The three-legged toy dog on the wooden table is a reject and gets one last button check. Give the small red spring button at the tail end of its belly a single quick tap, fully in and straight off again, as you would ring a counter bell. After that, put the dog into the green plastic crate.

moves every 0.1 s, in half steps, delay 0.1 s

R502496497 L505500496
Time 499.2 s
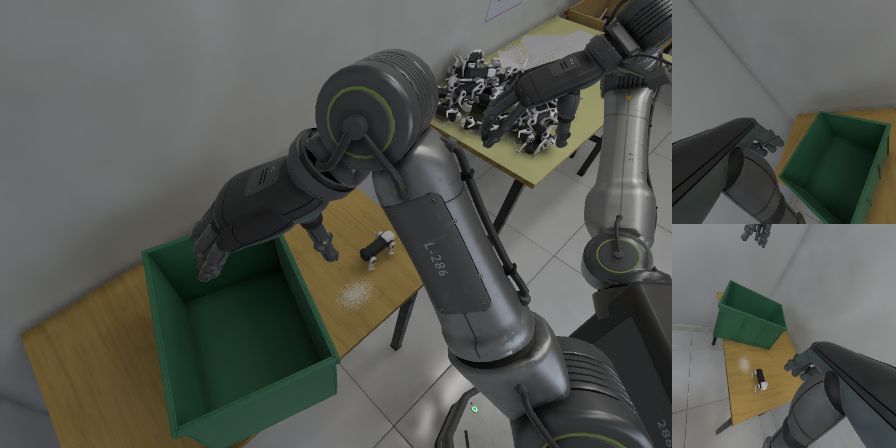C552 R586619394500600500400500506114t518487647i525624648m505625649r485625645l467623622e658614444 L478595316500600500600500494114t518513647i525376648m505376649r485375645l467377622e552597270

Re492502504 L505498496
R502490497e492496504 L505492496e503490502
R502482497e491488503 L505484496e501484503
R502472497e491478503 L503474495e499476502
R501462496e489470505 L503466495e501466503
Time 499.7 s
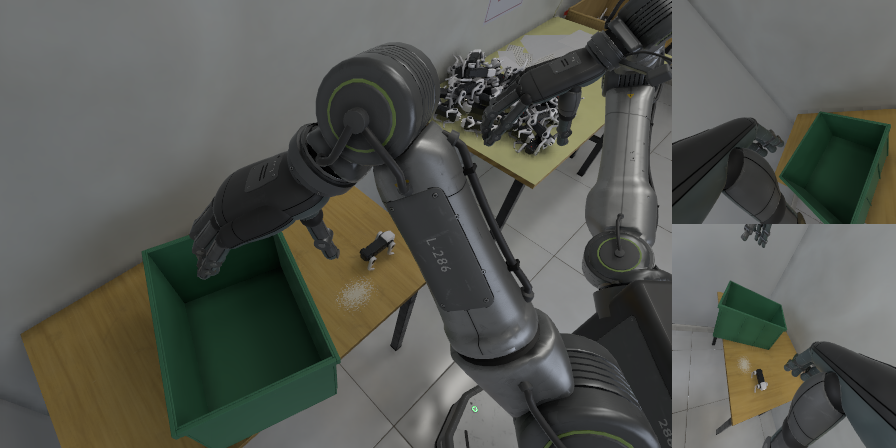C552 R586616394500600500400500506114t518487647i525624648m505625649r485625645l467623622e658612444 L478593316500600500600500494114t518513647i525376648m505376649r485375645l467377622e552594270

R501454496e489462505 L503458495e501456503
R501446496e497450501 L505448496e508444503
R502496497e396530541 L505500496e472520498
Re489522505 Le503516502
hold
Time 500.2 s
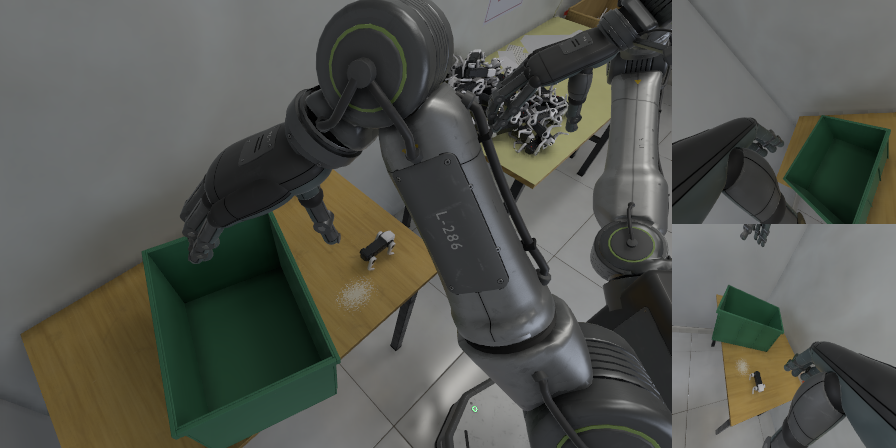C552 R586612394500600499400500506114t518487647i525624648m505625649r485625645l467623622e652610447 L478589316500600500600500494114t518513647i525376648m505375649r485375645l467377622e549592270

hold
hold
hold
hold
R497500498i501500500r500488501l500497502 L499504497
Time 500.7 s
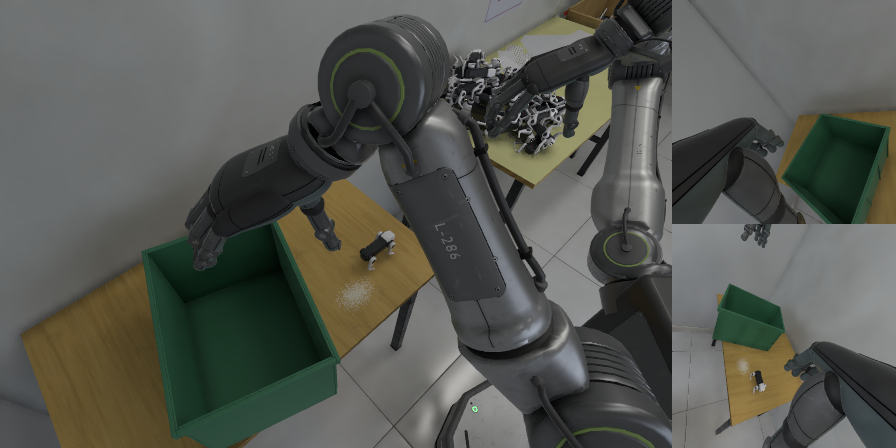C552 R586613394500600500400500506114t518487647i525624648m505625649r485625645l467623622e658609444 L478590316500600500600500494114t518513647i525376648m505375649r485375645l467377622e552591270

Ri502500500m501500500r500451492l502474508
Ri503500500m502500500r502431465l507437495
Rm502500500r503444438l509430461
Rm502500500r503476447l506458446
Rm501500500l501490460
